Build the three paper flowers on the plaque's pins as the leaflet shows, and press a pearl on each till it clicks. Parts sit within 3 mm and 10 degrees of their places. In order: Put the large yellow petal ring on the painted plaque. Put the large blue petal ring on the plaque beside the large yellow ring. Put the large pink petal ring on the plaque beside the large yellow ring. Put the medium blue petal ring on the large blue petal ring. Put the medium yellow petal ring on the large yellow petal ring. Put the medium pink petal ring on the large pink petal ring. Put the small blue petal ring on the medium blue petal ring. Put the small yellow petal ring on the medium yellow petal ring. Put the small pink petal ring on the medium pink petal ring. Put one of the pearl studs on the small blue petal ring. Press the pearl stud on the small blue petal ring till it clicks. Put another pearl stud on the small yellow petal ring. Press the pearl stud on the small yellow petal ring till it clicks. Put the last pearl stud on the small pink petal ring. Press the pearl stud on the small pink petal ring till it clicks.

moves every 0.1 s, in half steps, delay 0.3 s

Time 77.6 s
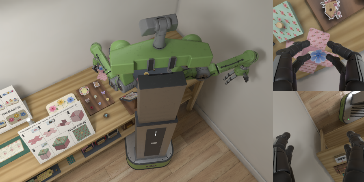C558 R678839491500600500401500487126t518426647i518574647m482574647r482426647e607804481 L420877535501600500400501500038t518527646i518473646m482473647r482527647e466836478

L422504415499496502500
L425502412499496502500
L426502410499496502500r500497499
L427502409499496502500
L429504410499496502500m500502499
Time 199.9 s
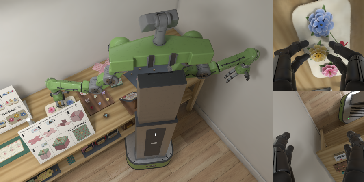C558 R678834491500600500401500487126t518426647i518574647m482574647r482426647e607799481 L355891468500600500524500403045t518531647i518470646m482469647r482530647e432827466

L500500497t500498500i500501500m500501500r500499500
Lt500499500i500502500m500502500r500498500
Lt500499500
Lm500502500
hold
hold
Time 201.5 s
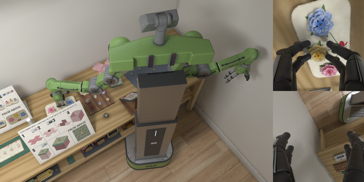C558 R678834491500600500401500487126t518426647i518574647m482574647r482426647e607799481 L355891468500600500526500403036t518525646i518474646m482474646r482526647e432827465

L499500502500480500500
L500500503500478500500
L500500503500482500500
hold
hold
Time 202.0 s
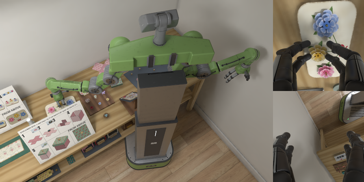C558 R678834491500600500401500487126t518426647i518574647m482574647r482426647e607799481 L355891468500600499543500410036t518525646i518474646m482475647r482525647e431827466

Lt500503500i500497500m500498500r500502499
Lt500505500i500495500m500495500r500505499
Lm500494500r500506499
Lm500496500r500504500
L500496500i500499500r500502501
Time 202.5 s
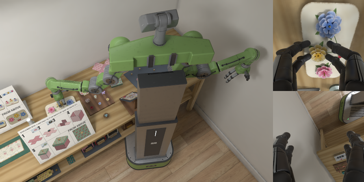C558 R678834491500600500401500487126t518426647i518574647m482574647r482426647e607799481 L355891469500600499546499411040t518528646i518472646m482473647r482527646e431827466

L500486500r500500501
L500474500
L501468498
L501470498
L500482500
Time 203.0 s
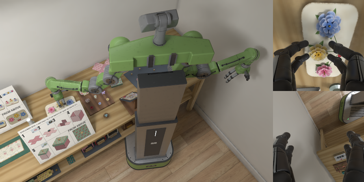C558 R678834491500600500401500487126t518426647i518574647m482574647r482426647e607799481 L354889469500600499546500411045t518530646i518469646m482469647r482531647e431827466

hold
hold
hold
L514484509500506500500t500502500i500499500m500499500r500501500
L531472523500512500500
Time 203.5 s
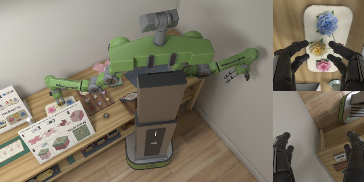C558 R678834491500600500401500487126t518426647i518574647m482574647r482426647e607799481 L354885469500600499546500411045t518530646i518469646m482469647r482531647e431826466

L554474545500520500500t500501500
L571484564501526498500r500501500
L581494578501530498500
L581498580501530498500
L580500582501530498500
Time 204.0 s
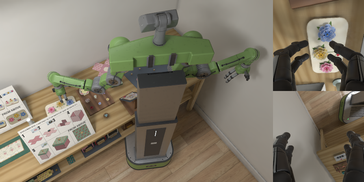C558 R678834491501600500401501487126t518426647i518574647m482574647r482426647e607799481 L364880477499600500534500406047t518532646i518469646m482469647r482531647e440830469

L577500582500530497500
L577502582500530497500
L579500583501530498500
L579500583501530498500
L576498584501530498500
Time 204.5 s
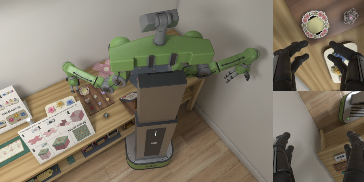C558 R678834491500600500401500487126t518426647i518574647m482574647r482426647e607799481 L385880499500600499508499400047t518532646i518469646m482469647r482532647e455835473

L577498582501530498500
L579496581501530498500
L580496579501530498500
L581494578501530498500
L585492573501530498500
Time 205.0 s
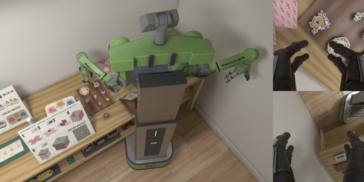C558 R678834491500600500401500487126t518426647i518574647m482574647r482426647e607799481 L406879521499600499480499402047t518532646i518469646m482469647r482532647e464836475

L588492570501530498500
L593492564503530497500
L596492556503530497500
L602492546501530498500
L607492534501528498500
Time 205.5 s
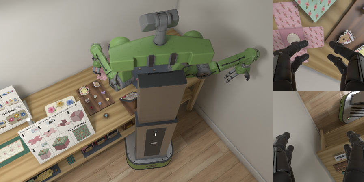C558 R678834491500600500401500487126t518426647i518574647m482574647r482426647e607799481 L429877540499600499454499411047t518532646i518469646m482469647r482532647e469836478

L610494518501530498500
L611498504501530498500
L610502490501530498500
L610506477501530496500
L606510463501530496500
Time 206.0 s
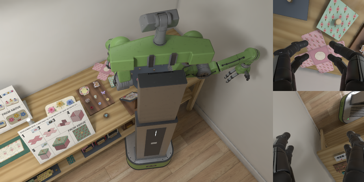C558 R678834491500600500401500487126t518426647i518574647m482574647r482426647e607799481 L457876547499600500432499426047t518532646i518469646m482469647r482532647e475836476

L602514455500530497500
L599520447500530497500
L593524442500530497500
L585530438500528497500
L578534437500526497500
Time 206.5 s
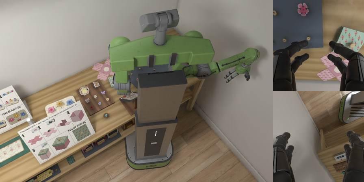C558 R678834491500600500401500487126t518426647i518574647m482574647r482426647e607799481 L485879538499600500415499448047t518532646i518469646m482469647r482532647e478838465

L559536450500522497500
L535534467500516497500
L516522484500510497500
hold
L498500499
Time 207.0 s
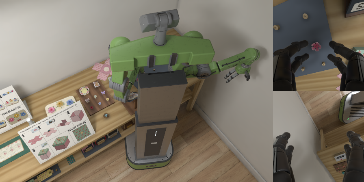C558 R678834491500600500401500487126t518426647i518574647m482574647r482426647e607799481 L503887525499600500406500467047t518532646i518469646m482469647r482532647e474839455

hold
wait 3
L496500499
hold
hold
hold
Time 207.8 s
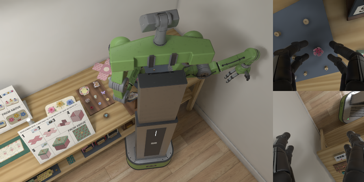C558 R678834491500600500401500487126t518426647i518574647m482574647r482426647e607799481 L504888524500600500405500469047t518532646i518469646m482469647r482532647e474839454

L498514499t500495500i500504500m500505500r500495500
L498526499500502500500t500499500i500501500m500502500r500498500
L498528499t500499500i500501500r500498500
L498522499t500499500i500501500m500502500r500498500
hold
Lt500499500i500501500m500501500r500499500
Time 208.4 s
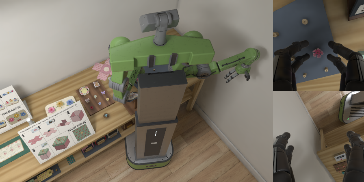C558 R678834491500600500401500487126t518426647i518574647m482574647r482426647e607799481 L504892524500600500405500470043t518529646i518470646m482471647r482529647e474839454

Lt500499500i500502500m500502500r500498500
Lt500499500m500501500r500499500
Li500501500m500502500r500498500
Lt500498500i500501500m500502500r500498500
Lt500495500i500504500m500505500r500495500
hold
Lt500496500i500504500
Lt500499500i500501500
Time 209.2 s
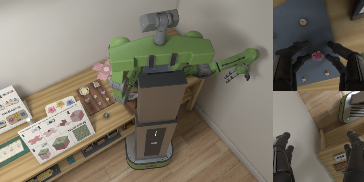C558 R678834491500600500401500487126t518426647i518574647m482574647r482426647e607799481 L504894524500600500405500470038t518527646i518472646m482475647r482526647e474839454

Lr500498500
Lt500499500i500501500m500502500
Lr500498499
Li500502500m500501500r500500499
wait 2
Lr500499500
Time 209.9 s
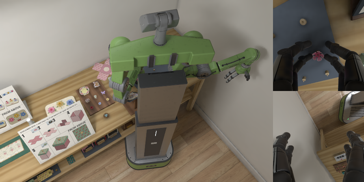C558 R678834491500600500401500487126t518426647i518574647m482574647r482426647e607799481 L504894524500600500405500470029t518521646i518477646m482478647r482522647e474839454

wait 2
L497496500m500501499
L498492499
L498488499
L498484499
L497482500r500499500
